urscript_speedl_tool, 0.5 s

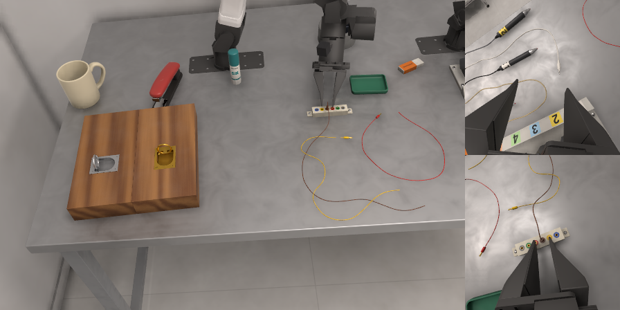R 151 756 767, -11 76 -64, -98 0 18, 21. L 530 671 713, -10 83 -55, -75 30 59, 75. Camera 784, -7 77 64, 100 9 0

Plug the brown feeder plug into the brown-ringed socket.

speedl(in_tool([0.011, 0.004, -0.035, -0.02, 0.00, -0.01]), a=5) # right
rq_move(152) # right
speedl(in_tool([0.000, 0.000, 0.000, 0.00, 0.00, 0.00]), a=5) # left
rq_move(0) # left
